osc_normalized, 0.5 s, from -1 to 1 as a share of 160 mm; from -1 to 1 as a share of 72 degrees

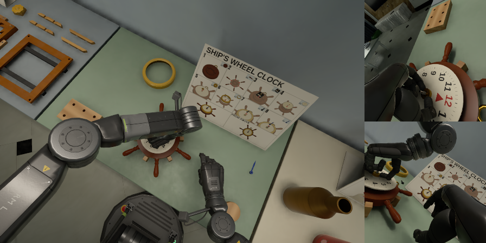R 477 -50 97, 37 32 -87, 77 42 49, 30, tips 14 16 125, 15 77 125, 6 43 74, -10 40 66, -22 39 59. L 489 144 61, 0 0 -100, 67 -75 0, 7, tips 21 -31 107, 18 -63 109, 7 -43 66, -10 -40 59, -21 -40 54. Base. Camera 361 9 788, 30 11 -95, 50 -86 6

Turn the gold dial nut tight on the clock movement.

[0.001, 0.002, 0.000, 0.000, 0.000, 0.000, 0.39, 0.000, 0.000, 0.000, 0.000, 0.000, 0.000, 0.000, 0.000, 0.000, 0.000, 0.000, 0.000, 0.000, 0.000, 0.000, -0.005, -0.001, 0.005, 0.001, 0.001, -0.169, 1.00, 0.000, 0.000, 0.000, 0.000, 0.000, 0.000, 0.000, -0.007, -0.015, 0.001, -0.005, -0.008, -0.008, -0.008, -0.020, 0.000, 0.000, 0.000]
